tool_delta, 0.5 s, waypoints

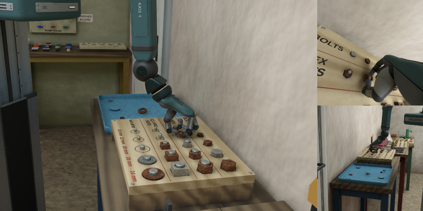R 87 407 910, 2 100 -5, 97 -3 -22, 7, tips 18 31 107, 18 61 108, 7 45 64. Base. Camera 486, 1 32 95, 100 -5 0

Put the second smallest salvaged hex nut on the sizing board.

R501500506500510513493t499502499i500495498m500500500 B500500500
